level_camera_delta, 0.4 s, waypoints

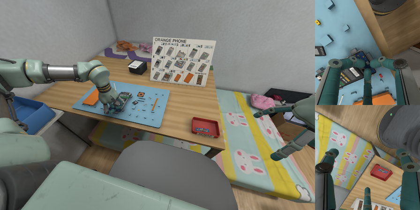R 377 302 141, 0 100 0, -97 0 26, 142, tips 0 -82 147, 71 41 147, -71 41 147. L -247 469 383, 0 100 0, -26 0 -97, 14, tips 0 15 133, 13 -7 133, -13 -7 133. Base. Camera 500, 0 75 66, 100 0 0

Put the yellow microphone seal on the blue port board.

R500500500 L548490503499457501501t500499500i500500500m500500500 B500500500
